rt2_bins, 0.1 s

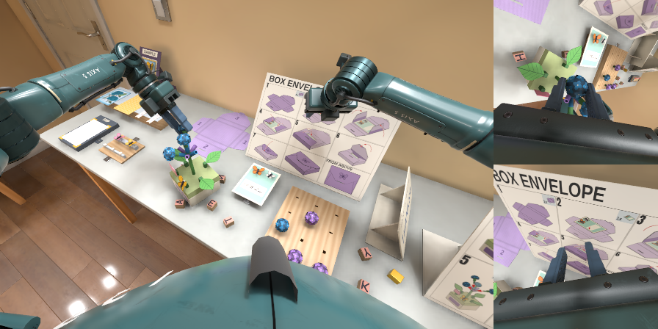R 636 -148 230, 63 5 -78, 8 -100 0, 32. L 568 227 203, -19 -56 -80, -30 -75 59, 33. Base. Head 5 48. Camera 108 7 572, 67 6 -74, 9 -100 0

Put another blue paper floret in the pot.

0 128 128 128 128 128 128 181 126 128 125 128 128 128 183 128 128 128 128 128
